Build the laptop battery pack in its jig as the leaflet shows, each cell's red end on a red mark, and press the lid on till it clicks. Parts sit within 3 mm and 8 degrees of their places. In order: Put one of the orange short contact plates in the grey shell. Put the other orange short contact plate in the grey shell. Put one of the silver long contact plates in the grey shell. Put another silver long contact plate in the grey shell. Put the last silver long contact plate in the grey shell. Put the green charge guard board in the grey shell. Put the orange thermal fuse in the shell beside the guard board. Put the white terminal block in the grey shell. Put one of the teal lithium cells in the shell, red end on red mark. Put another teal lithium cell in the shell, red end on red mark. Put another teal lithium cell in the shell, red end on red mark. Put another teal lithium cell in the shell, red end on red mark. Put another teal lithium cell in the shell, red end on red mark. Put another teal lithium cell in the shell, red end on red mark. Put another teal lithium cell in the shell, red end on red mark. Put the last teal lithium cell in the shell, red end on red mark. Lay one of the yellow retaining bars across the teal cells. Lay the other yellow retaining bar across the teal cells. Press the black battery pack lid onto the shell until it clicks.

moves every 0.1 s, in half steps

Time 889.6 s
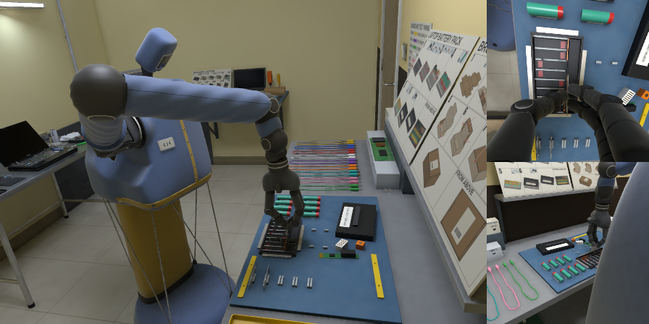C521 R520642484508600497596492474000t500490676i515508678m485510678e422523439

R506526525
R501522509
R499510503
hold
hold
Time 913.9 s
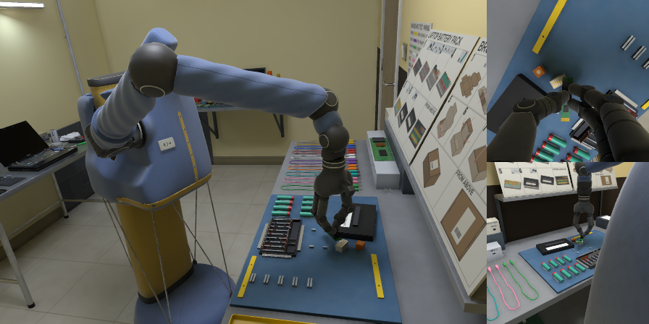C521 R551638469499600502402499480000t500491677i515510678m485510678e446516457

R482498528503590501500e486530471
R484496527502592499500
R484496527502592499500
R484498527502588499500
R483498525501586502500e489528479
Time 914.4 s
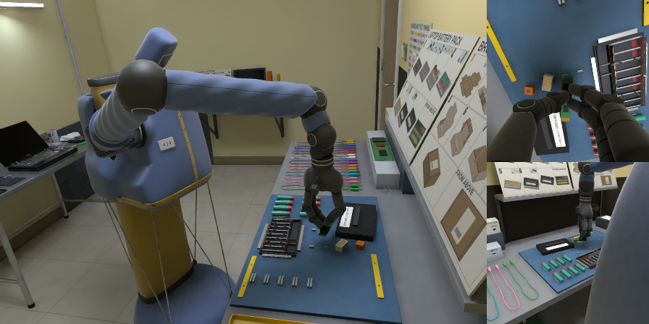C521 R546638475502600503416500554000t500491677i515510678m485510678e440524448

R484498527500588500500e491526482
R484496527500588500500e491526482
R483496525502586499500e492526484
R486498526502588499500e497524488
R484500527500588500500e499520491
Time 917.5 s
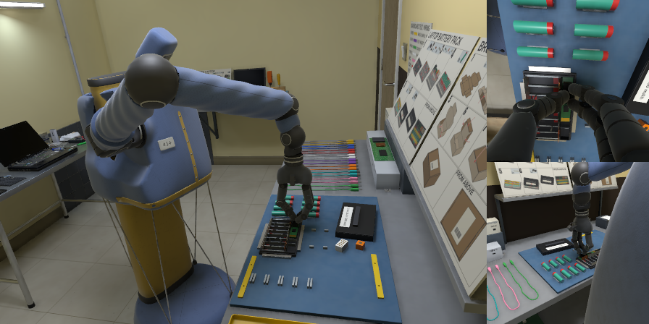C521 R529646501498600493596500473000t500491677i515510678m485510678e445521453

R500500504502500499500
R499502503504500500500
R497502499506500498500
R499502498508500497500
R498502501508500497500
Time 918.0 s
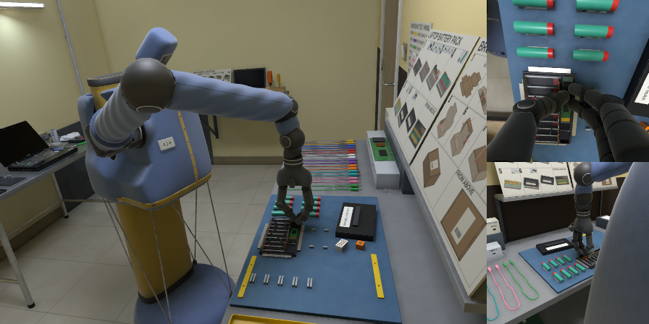C521 R529648501499600497596500473000t500491677i515510678m485510678e442523450

R498502501
hold
hold
hold
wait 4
R499496503t500508496i500494497m500493497
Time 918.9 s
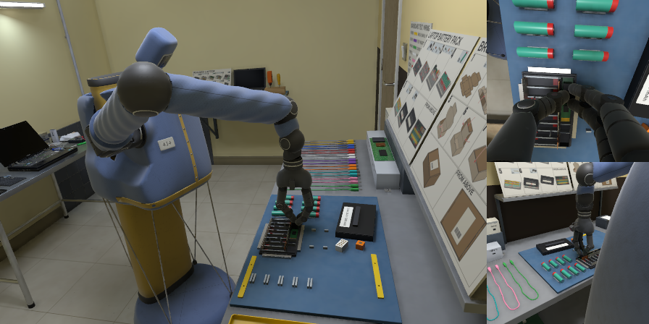C521 R528648501500600499596500473000t500491677i515510678m485510678e441524449

R499492503t500501498i500499499m500499498
R501490502t500493500i500505500m500505500
R501488502t500490500i500507500m500507500
R501484502
R501480502
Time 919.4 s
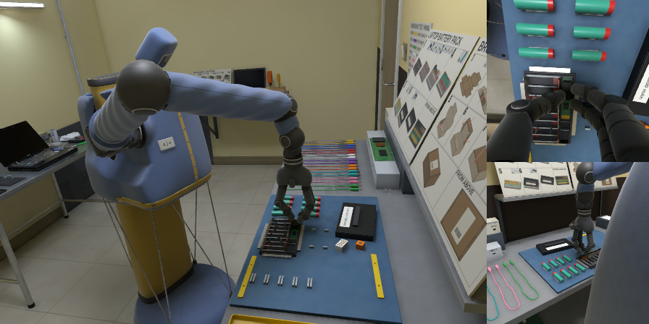C521 R529646501500600499596500473010t500483676i515516678m485516678e441523449

R508476497500496500500t500498500i500502500m500502500
R519474488500490500500e501486509
R533480474500482500500e509486514
R547488463500470500500e516494514
R559494455500456500500e522498517
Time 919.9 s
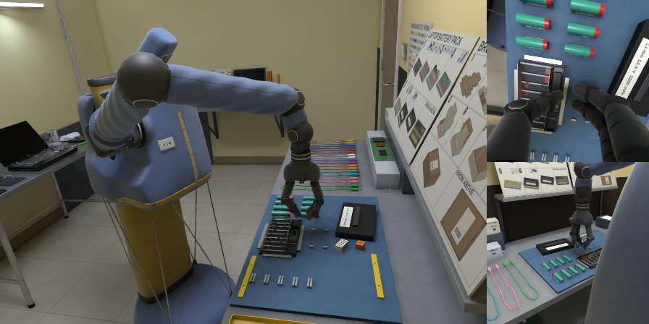C521 R536641495500600499599500488014t500481676i515517678m485517678e442520452

R565498449499446498500e528498522
R568498447501440497500e532498525
R567496445501436497500e534496528
R569496444501434497500e540496534
R569498444499436498500e544500539
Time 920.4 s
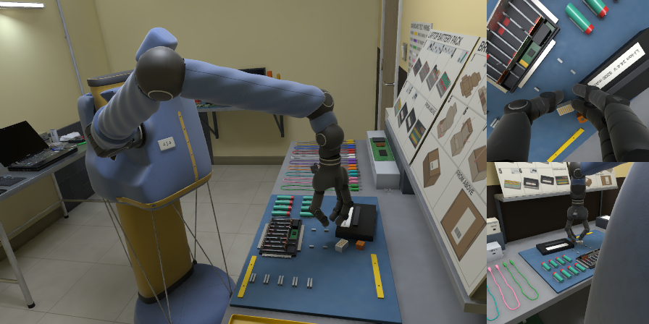C521 R552641481500600501593500538014t500481676i515517678m485517678e451518460

R567498448499442498500e546506539
R562498451499450498500e544522529
R554502458498460497500e541538516
R541512467499472498500
R526516481499486498500
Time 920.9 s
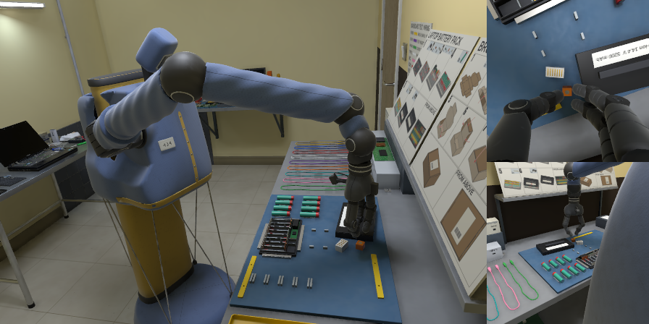C521 R570642467500600502563499577014t500481676i515517678m485517678e462523468

R514514491499494498500
R503508498
R501502502
hold
hold
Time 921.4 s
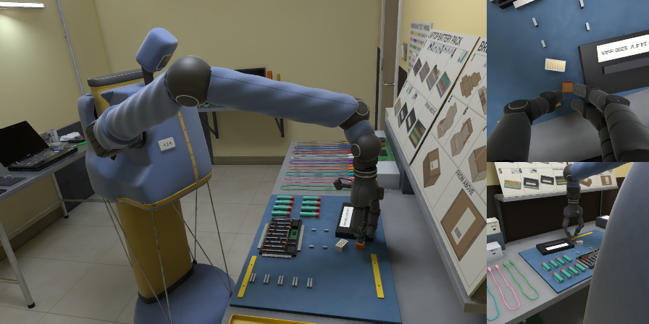C521 R572645465500600502561499579014t500481676i515517678m485517678e464525468

R499506503499498498500
R500516504499496498500
R500518504
R499514503t500504500i500496500m500496500e507524493
R499506503497500499500m500495500e505522492
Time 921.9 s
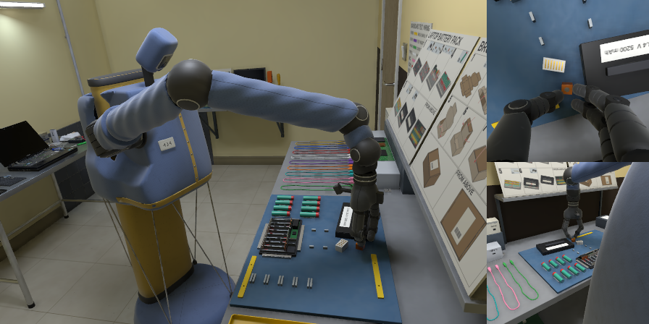C521 R572649465501600501560498580013t500482676i515517678m485517678e464528467

Rt500504500i500496500m500495500e505516497
R498498504500500500500t500504500i500496500m500495500
Rt500504500i500496500m500495500
Rt500504500i500496500m500495500
R499496503t500505500i500495500m500496500
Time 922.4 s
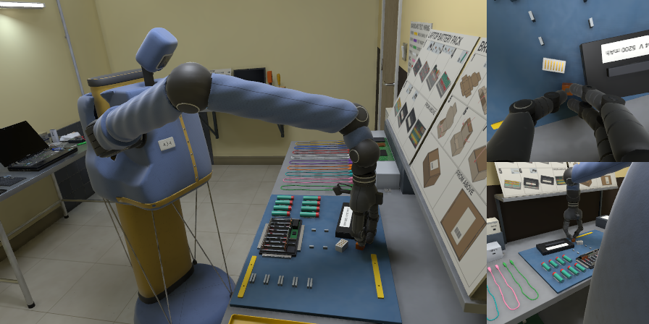C521 R572649465501600501560499580000t500488676i515512678m485509678e464529466

R499488503t500501499i500499499m500499499
R498476501t500504498i500496498m500497498
R495458503500502500500t500507496i500494497m500495497
R485448507500508500500t500508496i500492497m500495498
R460452511500524500500e464474480
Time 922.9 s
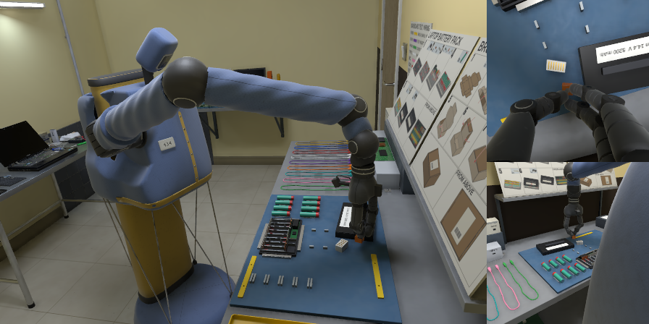C521 R570642466501600501562499578000t500490676i515512679m485504676e461524465

R435464517502540499500e443480458
R420480520502554499500
R416492520503562498500
R416498520503568498500
R416498520503570498500e430516445
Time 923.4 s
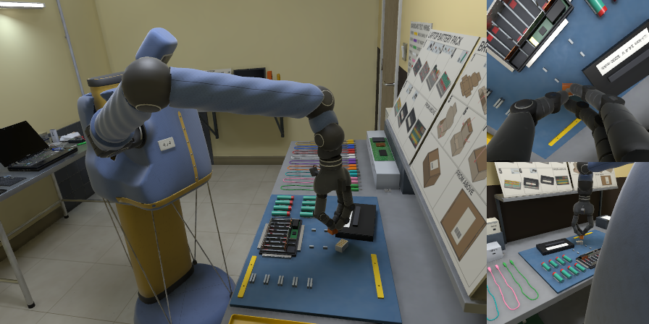C521 R550637470505600501593495538000t500490675i515512679m485504676e441523450

R416498520502570499500e431514451
R417498522502568499500e435518454
R419502521502560499500e438518459
R422506519502552499500e445516466
R437516516500538500500
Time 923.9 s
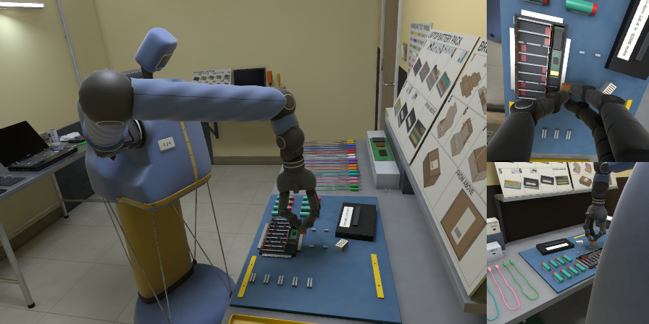C521 R529638474507600498598493483000t500490675i515512679m485504676e423526438

R455524515500524500500
R477526508501512502500
R492522503
R499512503
hold
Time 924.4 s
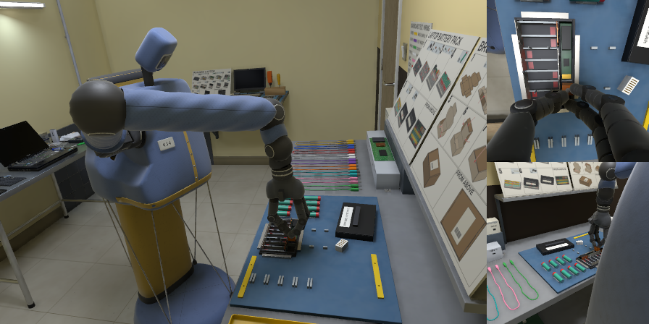C521 R521644476507600498594493468000t500490675i515512679m485504676e420530435

hold
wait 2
R501496502
hold
R502496503
hold
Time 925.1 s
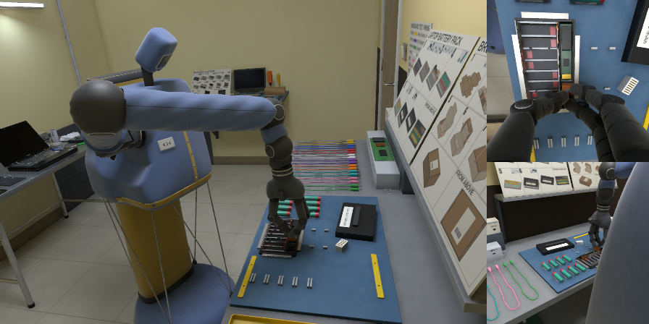C521 R521644476507600498594493468000t500490675i515512679m485504676e420530435

hold
hold
R499500503
R499504503498498501500
R498508504
R499510503498498501500
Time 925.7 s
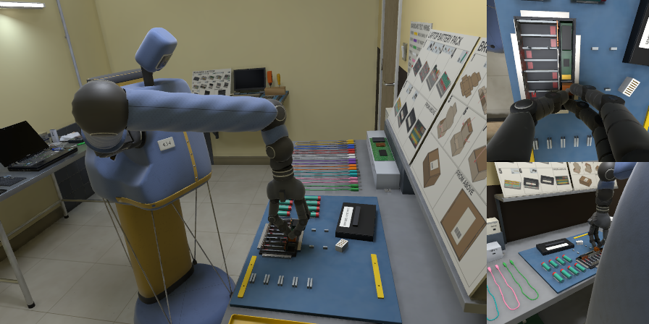C521 R521645476506600497595493469000t500490675i515512679m485504676e421530435

R499508503498498501500
R499508503
R499506503
hold
hold
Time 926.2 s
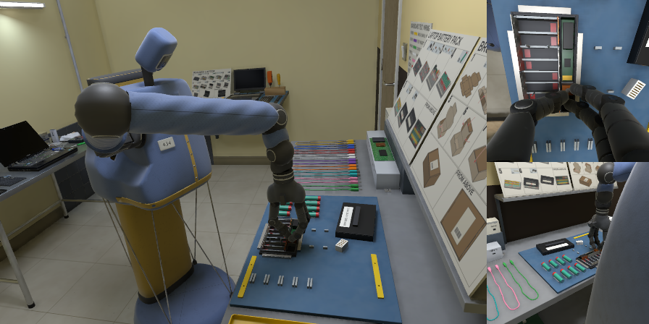C521 R521648476506600496595493470000t500490675i515512679m485504676e422531435

R500494504i500492496
R502492503t500503498i500495497m500502500
R503490501t500496500i500501498m500509501
R503488501t500492501i500505500m500513502
R499484503t500491501i500506500m500512502e498490504
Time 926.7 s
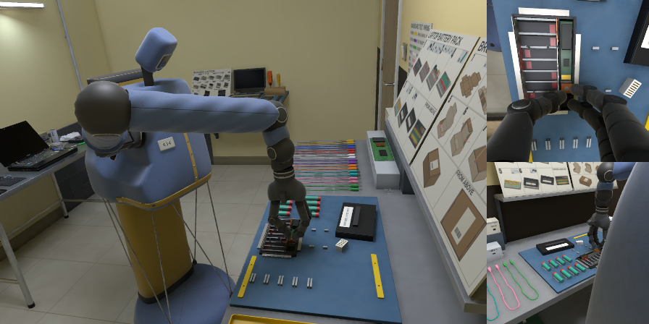C521 R522646476506600497595493470006t500485676i515514678m485513677e422531436

R500480504t500494501i500505501
R512476500500502500500
R526478496500506500500
R543488494501512502500e536474527
R560494490499518503500e552472538
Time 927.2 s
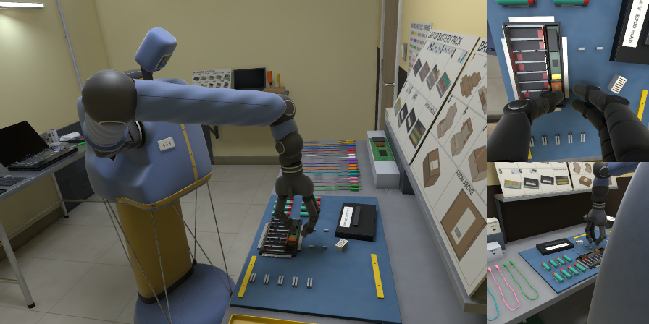C521 R529642475505600497593494463014t500481676i515518678m485518678e426526439

R577494484499528503500e566496536
R584498480501536502500e571516533
R584498480501536502500e571522533
R579500483501532502500e568526533
R568502488502524499500e559524529
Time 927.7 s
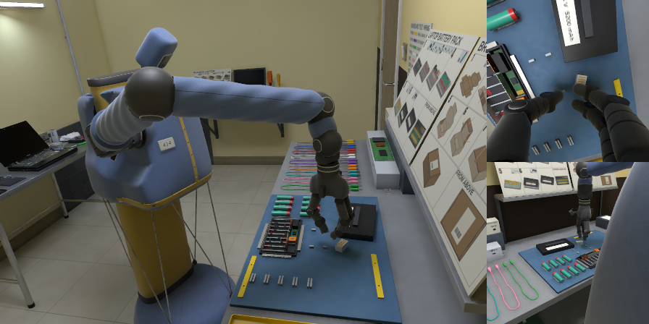C521 R551642469501600498578498437014t500481676i515518678m485518678e444528450

R553506490500516500500
R532510494499510498500
R518512498
R506508501
hold
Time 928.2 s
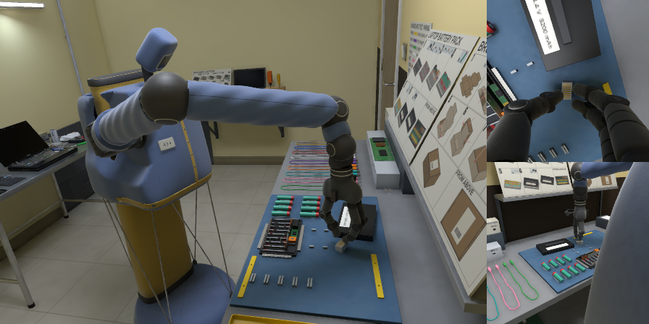C521 R558645468501600498574498433014t500481676i515518678m485518678e451531453

hold
hold
R500506500
R500516500
R498518501501500502500
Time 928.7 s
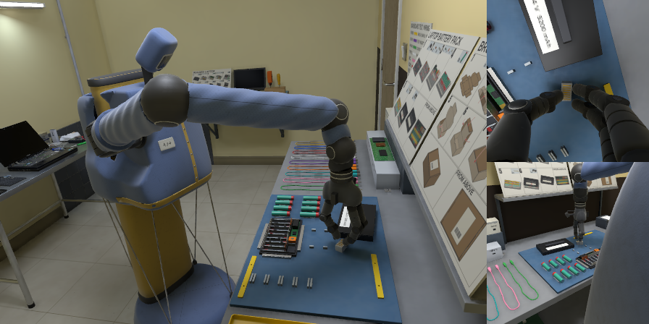C521 R558648467501600498574498433014t500481676i515518678m485518678e451533453

R499514503t500504500i500496500m500496500
Rt500505500i500495500m500495500
Ri500495500m500495500
Rt500505500i500495500m500495500
Rt500505500i500495500m500495500
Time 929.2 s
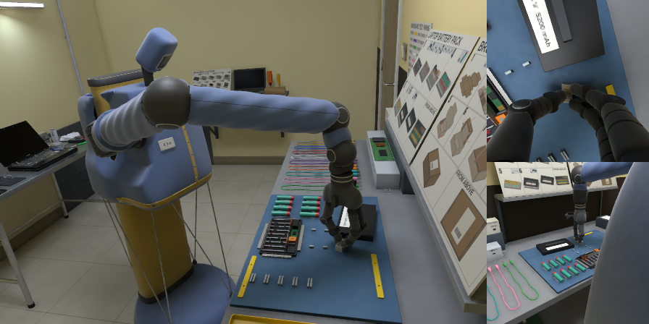C521 R558649468501600499574499433003t500487676i515512678m485512678e452534452

Rt500505500i500495500m500495500
R499496503t500500499i500499500m500499500
R499488503t500503498i500497498m500497498
R497476502t500507497i500494497m500494497
R492460503500498500500t500510496i500493496m500493496
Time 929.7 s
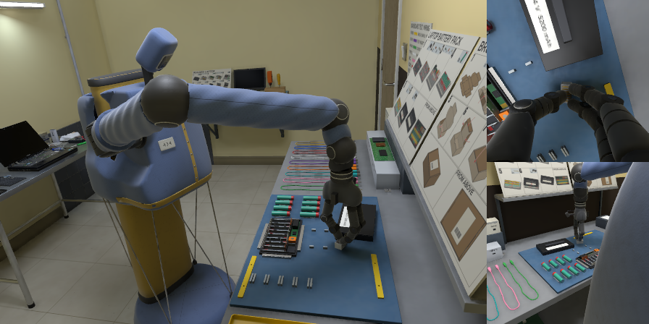C521 R557646467501600499574499433000t500488677i515510678m485510678e451533452

R483450504498494501500i500493497m500493497e488472503
R458454505498484501500e465466489
R429468507500474500500e440468472
R407482507500466500500
R398492508501460502500
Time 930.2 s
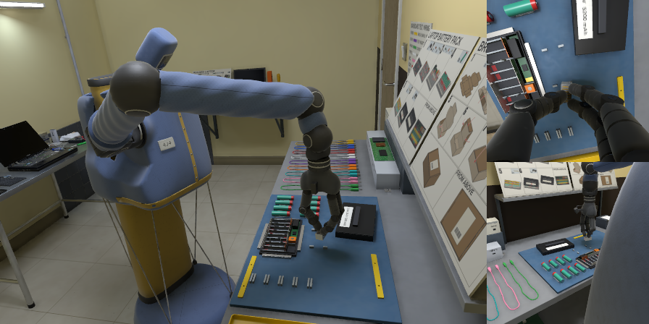C521 R543637468502600498585497448000t500488677i515510678m485510678e438524447

R401498508501460502500
R411502509501464502500e433490469
R430514509501474502500
R448522507501484502500
R472526504
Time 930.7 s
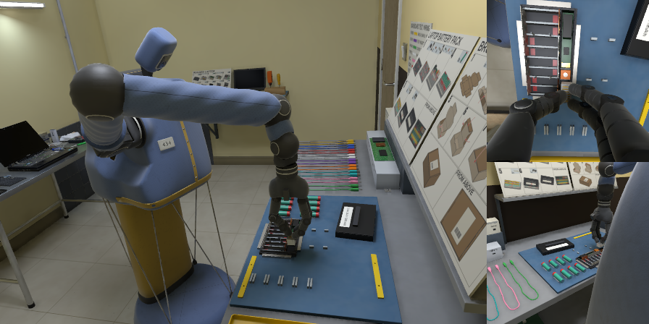C521 R521641470502600499597498474000t500488677i515510678m485510678e421522439

R491520501
R499510503
hold
R499498503
hold
hold
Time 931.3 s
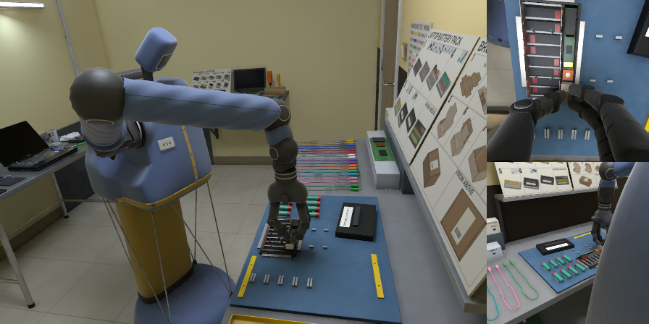C521 R520644470502600499597498474000t500488677i515510678m485510678e420524438

hold
R500498504498500501500
R502502503499500503500
R503506501
R501506502499500503500
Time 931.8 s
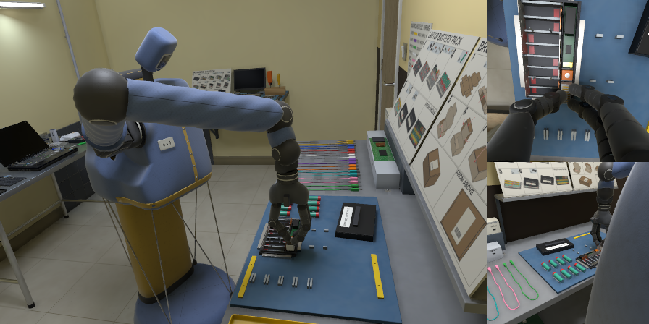C521 R521645470500600499597500474000t500488677i515510678m485510678e422525438

R499506503
R499506503
R499506503
R499504503
R499502503
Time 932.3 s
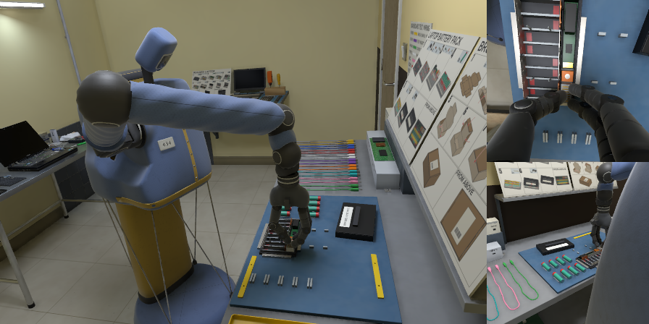C521 R521647470499600498597500474000t500488677i515510678m485510678e423526438

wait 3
R501496502t500508496i500494497m500494497
R501492502t500502498i500500499m500500499
R504490502t500496500i500505500m500505500e506494506
R504486502t500493500i500508500m500508500
R502482503
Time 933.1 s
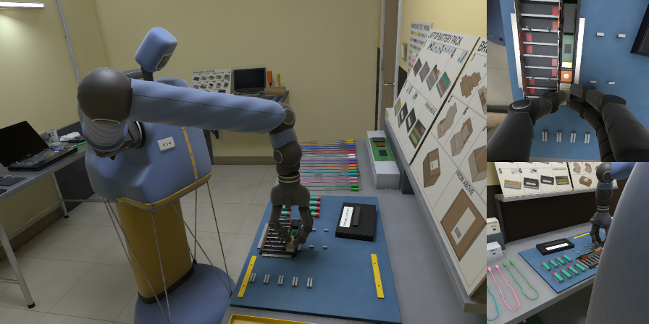C521 R521646470499600498597500474006t500485676i515514678m485514678e424524439

R499482503501500502500
R498488501
R499492503
R499496503
hold
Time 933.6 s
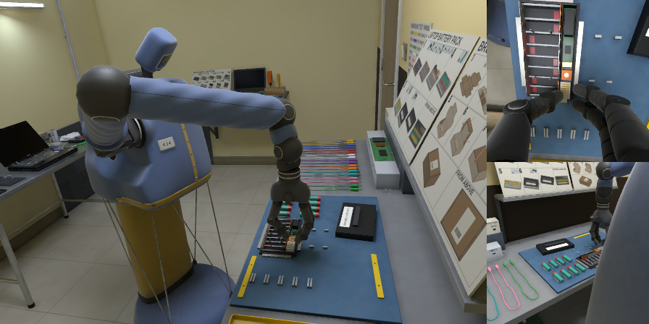C521 R521644470499600499597501474015t500481676i515518678m485518678e423523439

hold
Rt500497502i500503502m500503502
Rt500479507i500521506m500521506
Rt500457507i500540506m500540506
Rt500442501i500558501m500558501
Rt500447494i500549497m500549497
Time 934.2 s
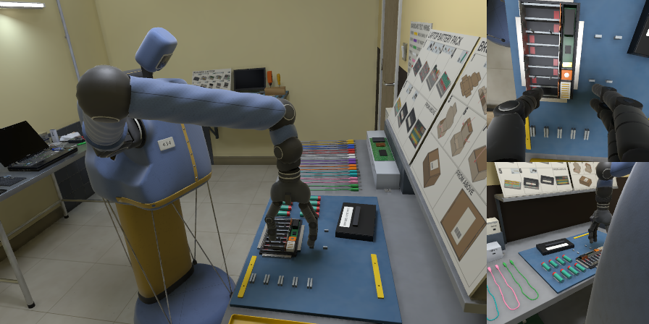C521 R521644470499600499597501474091t500441684i515555685m485555685e423523439

Ri500535493m500535493
Rt500486496i500517495m500517495
Rt500495498
hold
R500492504t500507499i500492499m500492499
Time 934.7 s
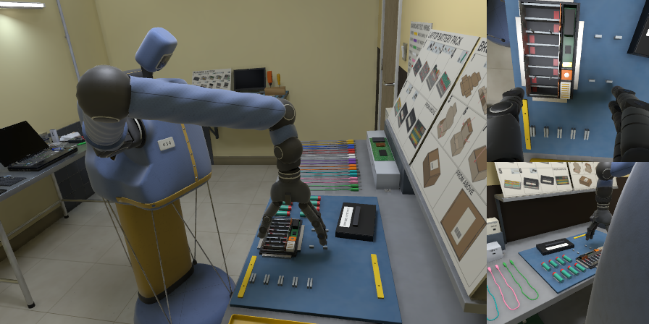C521 R521644470498600499597501474152t500409677i515590679m485590679e423523439

R500482507498498501500t500512499i500489499m500489499
R500476514498494501500i500490499m500490499
R501474528500488500500t500509499i500489499m500489499
R503478538501484502500t500507500i500488500m500488500
R503484546499484503500t500507500i500488500m500488500
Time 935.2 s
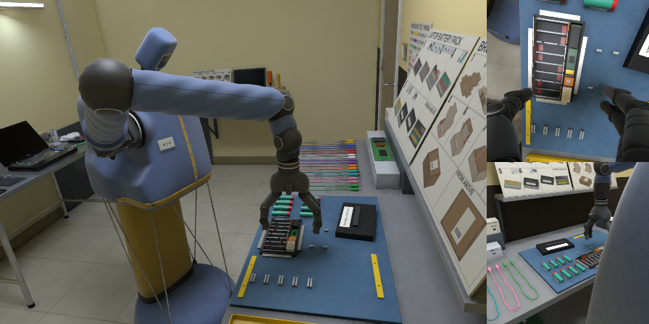C521 R522638476498600499599502484123t500425677i515570678m485570678e425520442

R504490547499482503500t500506500i500487500m500487500e523488518
R503494546502480503500t500507500i500487500m500487500e522490517
R502496544502480503500t500507500i500487500m500487500e522494517
R502498544499478503500t500508500i500487500m500487500
R502498544499478503500t500509500i500488497m500488497
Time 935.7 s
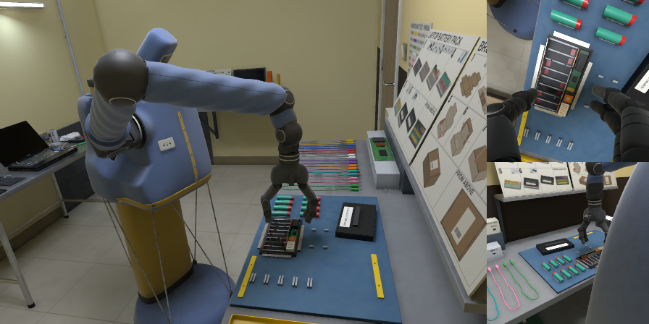C521 R522638488495600498600505503093t500436677i515551678m485551678e431517447

R502496544502478503500t500510500i500488492m500488492
R502496544502476503500t500510500i500487485m500487485
R503498543499476503500t500510500i500488486m500488486
R502498541499476503500t500510498i500489490m500489490
R501498542500474504500t500512491i500490496m500490496e527488523
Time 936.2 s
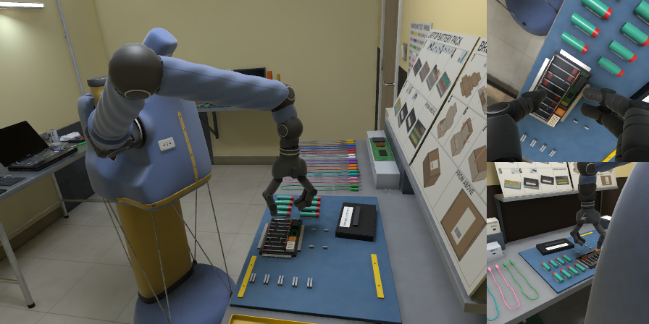C521 R523638499493600497596508526058t500451676i515531661m485531661e438515452

R501498542500474504500t500512487i500491499m500491499
R502498541498476504500t500512485i500489500m500489500
R502498541499476503500t500511490i500495500m500495500
R502498541499474503500t500509495i500495500m500495500
R502498541499474503500t500507498
